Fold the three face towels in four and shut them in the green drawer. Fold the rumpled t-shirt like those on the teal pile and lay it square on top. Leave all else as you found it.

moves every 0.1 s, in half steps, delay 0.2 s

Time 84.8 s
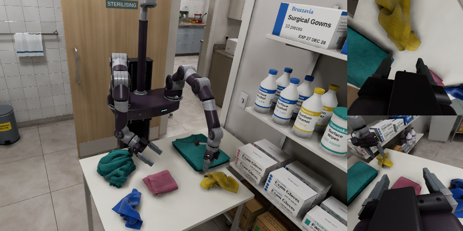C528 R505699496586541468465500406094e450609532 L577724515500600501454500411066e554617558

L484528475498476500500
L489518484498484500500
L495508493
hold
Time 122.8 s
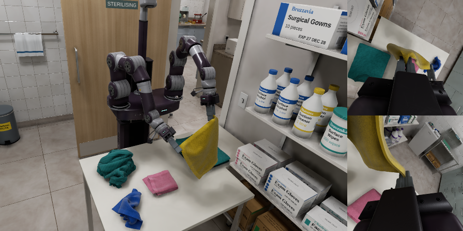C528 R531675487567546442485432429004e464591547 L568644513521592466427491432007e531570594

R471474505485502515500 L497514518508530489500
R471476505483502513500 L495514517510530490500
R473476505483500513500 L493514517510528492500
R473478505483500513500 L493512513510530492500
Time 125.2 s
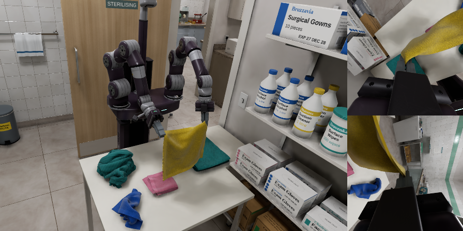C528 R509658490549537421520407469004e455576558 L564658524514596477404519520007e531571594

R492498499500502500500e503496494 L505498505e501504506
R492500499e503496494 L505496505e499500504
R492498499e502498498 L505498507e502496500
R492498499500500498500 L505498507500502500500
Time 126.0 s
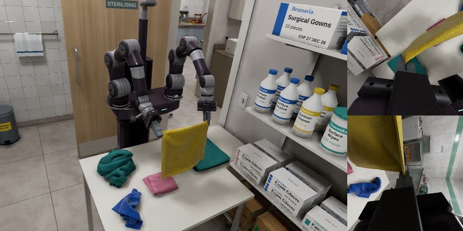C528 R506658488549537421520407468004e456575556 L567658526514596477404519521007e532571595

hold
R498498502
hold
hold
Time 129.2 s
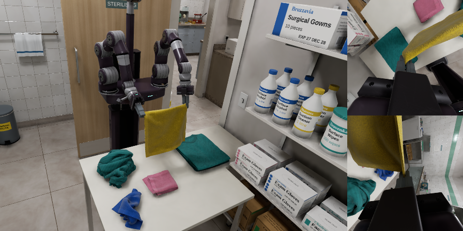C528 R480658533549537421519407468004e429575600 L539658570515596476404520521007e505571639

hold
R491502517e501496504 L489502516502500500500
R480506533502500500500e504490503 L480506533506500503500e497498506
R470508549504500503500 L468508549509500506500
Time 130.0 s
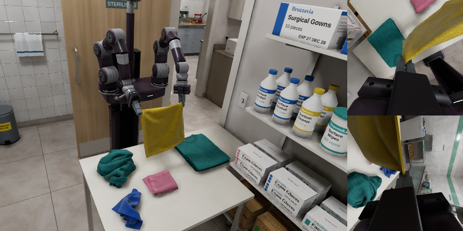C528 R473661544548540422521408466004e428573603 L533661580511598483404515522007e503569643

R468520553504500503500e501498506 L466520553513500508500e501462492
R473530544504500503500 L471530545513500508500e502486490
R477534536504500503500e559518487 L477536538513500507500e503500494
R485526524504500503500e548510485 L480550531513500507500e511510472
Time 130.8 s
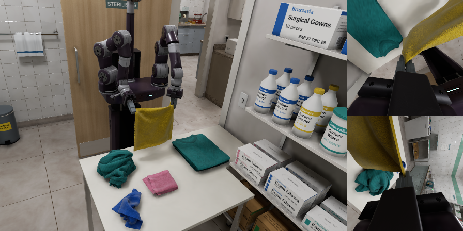C528 R464669560547545424524411462004e436575605 L521676598500600500403500523007e504566640

R497498504
hold
hold
hold
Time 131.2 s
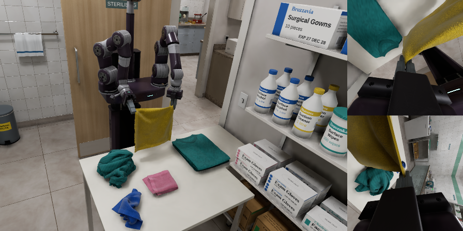C528 R464669560547545424523411462004e436575605 L521676598500600500403500523007e504566640

hold
hold
hold
hold
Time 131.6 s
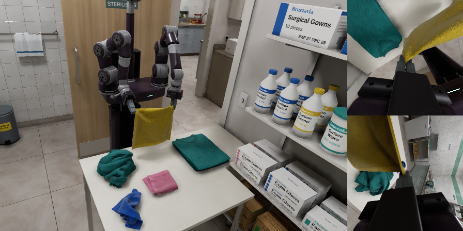C528 R464669560547545424523411462004e436575605 L521676598500600500403500523007e504566640

R503510493502500500500 L506506489
R512524482504500503500 L512514478
R518538471506500503500 L521522465
R521548465507500503500 L527526456
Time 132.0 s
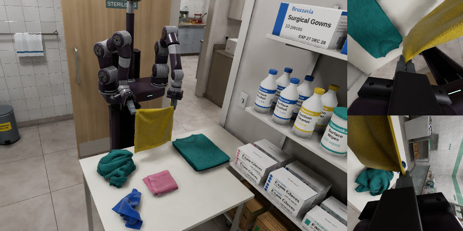C528 R465672558546546424524411461004e438577602 L522678596500600500403500523007e505568637

R523552464507500505500 L527528454500500500500
R523550464507500505500 L527528456
R521546463507500503500 L526530458
R523546464507500503500 L526532458
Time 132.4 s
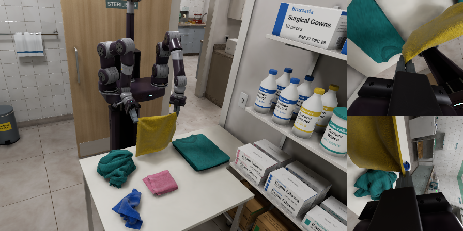C528 R470683550545551427527414456004e444584593 L528684586500600500403500523007e510574627

R523544462507500505500 L526536458
R526544460507498505500 L527540456496500497500
R524542460506500503500 L526542458
R524540458506500503500 L526544458496500497500
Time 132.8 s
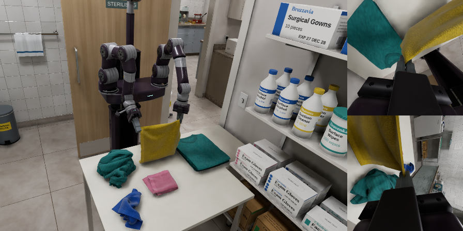C528 R476693541543556430530417452004e448592584 L534692576500600500403500523007e515582617

R527540456507500503500 L526544458
R527540456507500503500 L527542456496500497500
R528538458506500503500 L527540456
R526538458504500503500 L529540457494500497500
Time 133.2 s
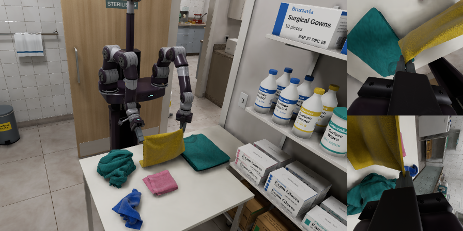C528 R482702531541561432532421448004e451599577 L540702566501600499403502523007e520593609

R527538456504500503500 L529538457
R529536457504500503500 L529538455496500497500
R529536455504500503500 L529536455494500497500
R527536454504500503500 L529536455
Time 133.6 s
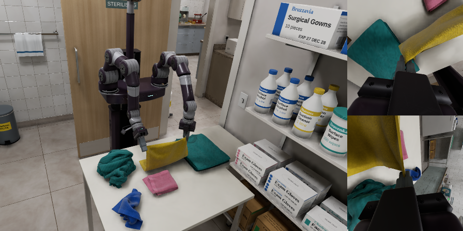C528 R487710522540563434533422446004e453605572 L546710558502600497403503523007e523601604

R527534456504500501500 L529534455496500497500
R527534456504500501500 L527534456494500497500
R521526465504500503500 L521526463
R514516478 L515518476
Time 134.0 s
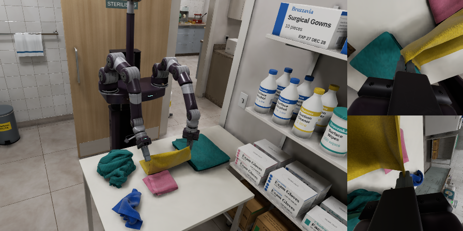C528 R494720510539566436534425444004e456616565 L553719546504600494403505523007e527617598

R508506491 L506506489
hold
L500496502
hold
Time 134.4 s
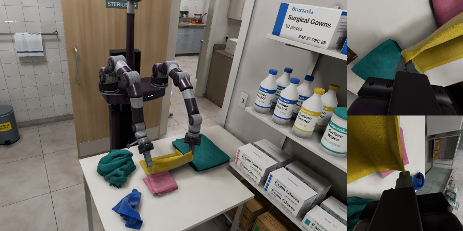C528 R497722507538567436535426443004e457619563 L555722543504600493403506523007e527622596

hold
hold
hold
hold
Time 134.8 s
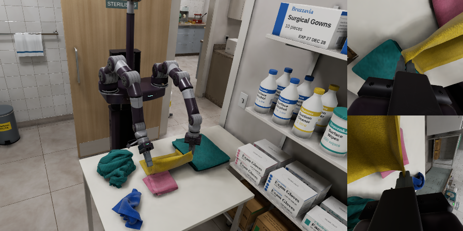C528 R496722507538567436535426443004e457619563 L555722543504600493403506523007e528623596

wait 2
R490488512 L489488514
R481478525498500498500 L479478527
R471466535 L466468540502500500500
R464458542496498497500 L460462551
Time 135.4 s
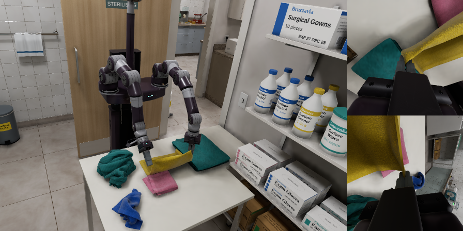C528 R495720509539566436534425443004e456616565 L553720545504600493403506523007e527618597

R463456546 L457460555502500502500
R463456546496500497500 L457460555504500503500
R465456544 L459460553
R465456544496500499500 L459460553504500503500
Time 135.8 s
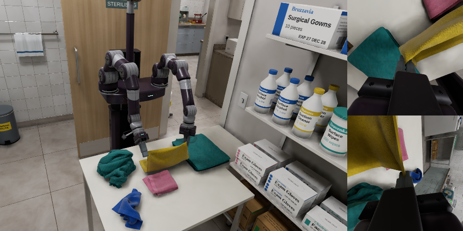C528 R487711519541564435533423445004e452607569 L544712556504600494403505523007e522604603

R467454547496500499500 L462456552504500503500
R469450547496500497500 L464454552504500503500
R469450545494500497500 L468452551504500503500
R471448545494500497500 L470448551
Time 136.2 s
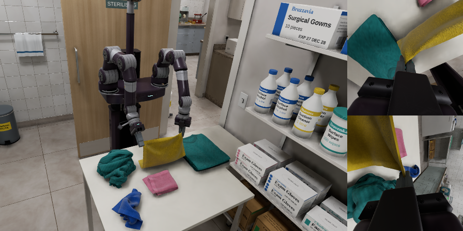C528 R480702527541563434533422447004e449599574 L537704566503600495403504523007e518594608

R473446546494500497500 L470446549504500503500
R473442544494500497500 L471444547
R473442544494500497500 L471444545504500501500
R473442544494500497500 L471442545
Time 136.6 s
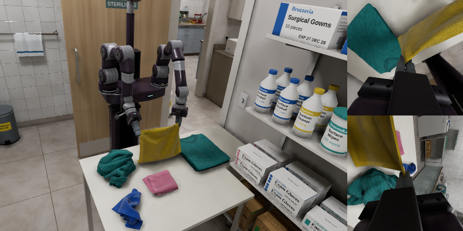C528 R474691537543559431531419450004e445590582 L531693576501600497403502523007e514583617

R471442543494500497500 L473440546504500503500
R474444542494500497500 L473442544
R479456535494500497500 L477454534
R485468524 L485468524
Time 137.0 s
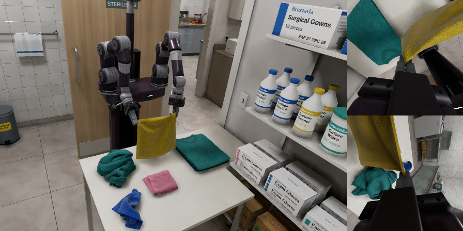C528 R468679547544556429529417453004e438580592 L525681586501600498403501523007e508573628

R494484511 L493484513
L497494504
hold
L500500500502500500500
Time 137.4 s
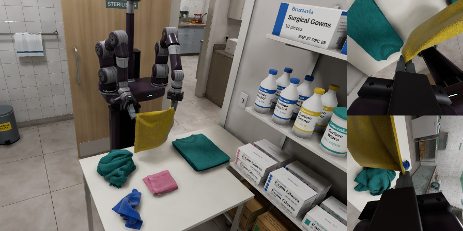C528 R466673551545554428528416454004e433574599 L522675590501600499403501523007e505568636

hold
hold
R503510494 L503510494
R509524485 L509522485
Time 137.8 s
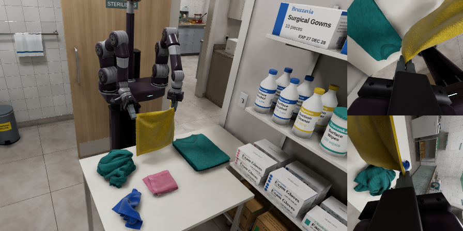C528 R466674551544554428528416454004e433574598 L522675590500600500403501523007e505568635

R515538474 L515536476502502502500
R520546467502500500500 L518544471
R521550465504500503500 L520546467500500500500
R521548465504500503500 L521544465
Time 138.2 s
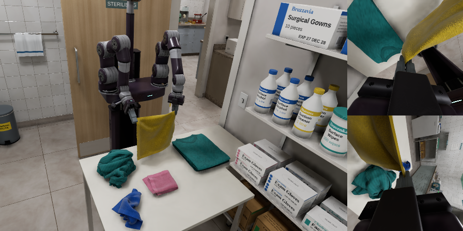C528 R469681546544554429528416454004e439581591 L525683585499600501403499524007e508573627

R521546463504502503500 L523544464
R523542464504500503500 L523542464496500499500
R525542462504500503500 L526542460
R526542460504500503500 L526542458496500497500
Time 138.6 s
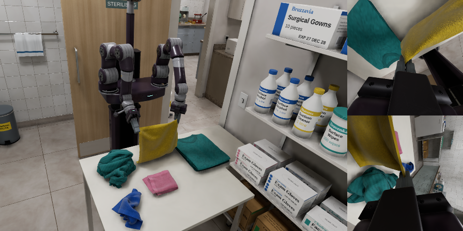C528 R474692537543557430530418452004e445590582 L530693577499600500403499524007e513582618

R526540460504500501500 L526540458496500497500
R524540458506500501500 L527540456496500497500
R524540460506500503500 L526540458496500497500
R526538460504500503500 L526540458494500497500
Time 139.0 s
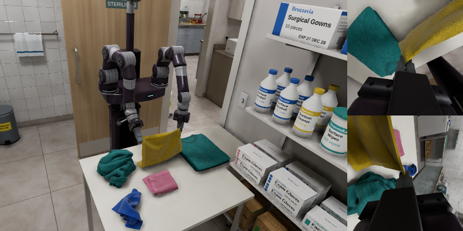C528 R480701528542560432531420449004e449599575 L536703568501600499403501524007e518592609

R526538460504500503500 L526538458
R526538458504500503500 L527538456496500497500
R526538458504500503500 L527538456494500497500
R527536456504500503500 L527538456
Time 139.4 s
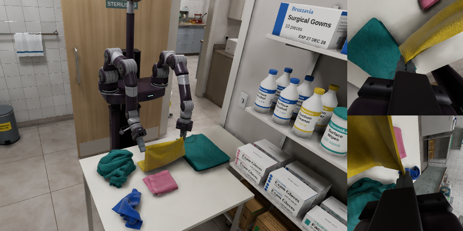C528 R485709519541562433533422447004e451605571 L541711559502600497403502523007e520600604

R526536458504500503500 L529538457494500497500
R526536460504500503500 L526536458
R520528467504500501500 L520526467496500497500
R512518478 L514518478
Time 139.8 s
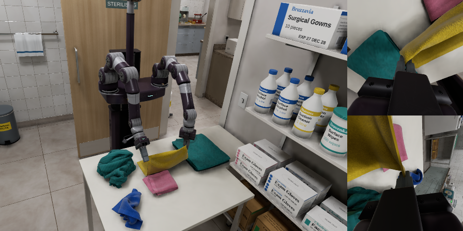C528 R491718510539565435534424445004e454614565 L547720549503600495403504523007e524612599

R506506491 L506508489
hold
hold
L500496502498500500500
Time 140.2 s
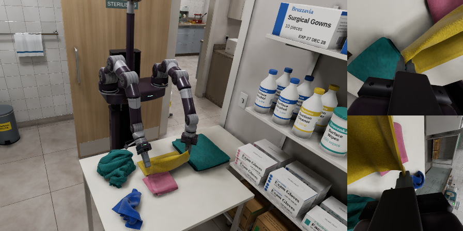C528 R494722505539566436534425443004e455619562 L550723545504600494403505523007e525620596

hold
L500498502
hold
R497498506 L497496506
R493498517 L493494515
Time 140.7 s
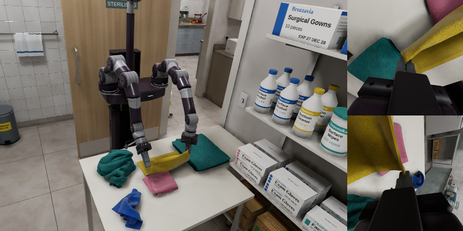C528 R494722505539566436534425443004e455619562 L550723545504600493403506523007e525620596

R489498528502498502500 L489492526502500500500
R482498541 L482488539504500503500
R479500549 L479488547506500503500
R476502550 L479492547506500503500
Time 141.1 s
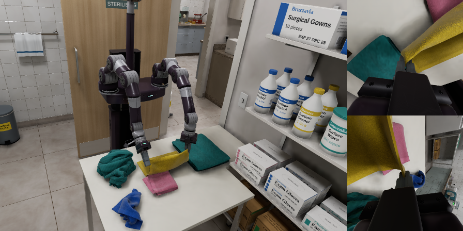C528 R492722509539567437535426443004e455617564 L548722549504600494403505523007e525615598

R477504549 L479498547506500503500
R479512545 L479508547
R478520543 L477520547504500503500
R478528543 L477528545
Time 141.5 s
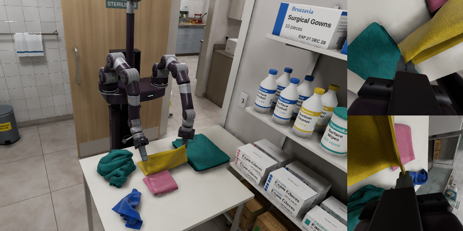C528 R488723519539567437535426443004e455616567 L544721557502600497403503523007e524611600

R478532541 L478532543504500501500
R478534539 L478536541
R479534537 L479536537502500502500
R482536533 L479538535
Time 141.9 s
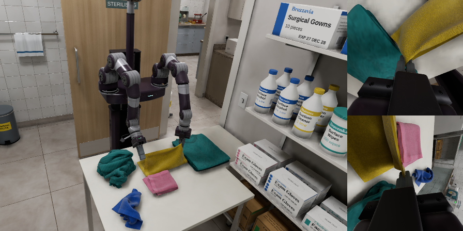C528 R483730529539567437536426443004e457623569 L539728568501600499403501523007e523612601

R484538532 L482540531
R482540529 L483542527
R483538527 L485540526
R488528520 L488530520
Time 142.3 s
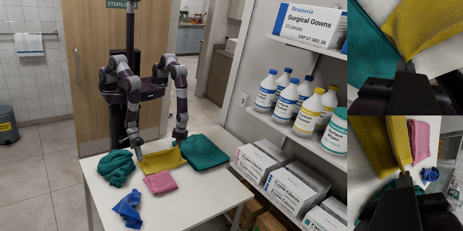C528 R479738536539567437535426443004e458632571 L535737575500600500403500523007e523617601

R491518515 L491520515
R495508507 L494516511
hold
hold
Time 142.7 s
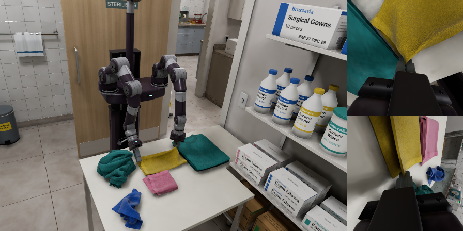C528 R477744539539567437535426443004e459636572 L534742578501600499403501523007e523619601

hold
hold
hold
R502498502
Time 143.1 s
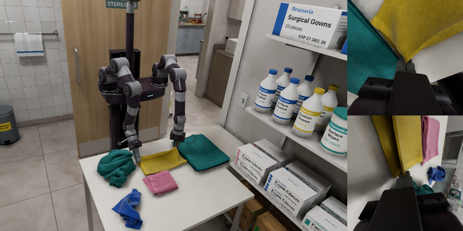C528 R476744539539567437535426443004e459637572 L534742578501600499403501523007e523620601

R504498501
hold
hold
L496502509
L494494509
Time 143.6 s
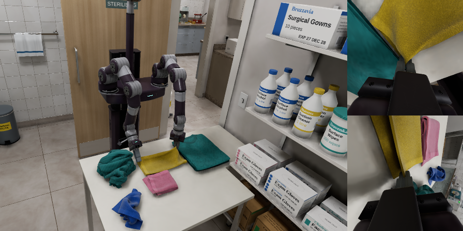C528 R477744539539567437535426443004e459637572 L534742578501600499403501523007e523620600

L491492502
L488492498
hold
R498498502 L496496501
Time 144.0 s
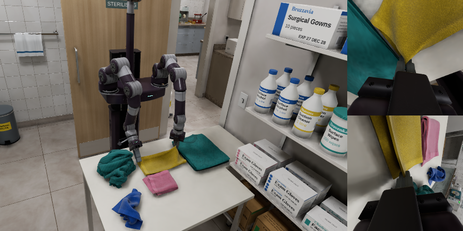C528 R477744539539567437536426443004e459637572 L533741578500600500403500523007e522619601

hold
hold
R500498502500500500518 L500500502500500500519
hold
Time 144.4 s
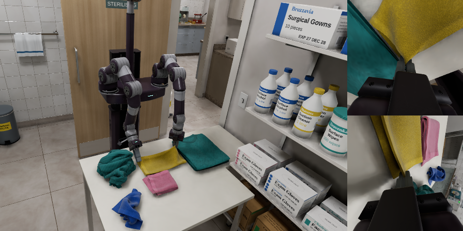C528 R477744539539567437535426443004e459637572 L532741578500600500403500523007e522618601

hold
hold
hold
hold
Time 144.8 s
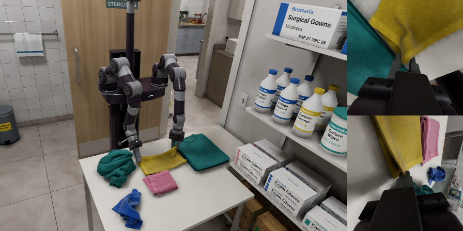C528 R477744539539567437536426443011e459637572 L532741578500600500403500523026e522618601

hold
hold
R494496509 L498492502
R491492517 L498486502
R487490524 L497482504
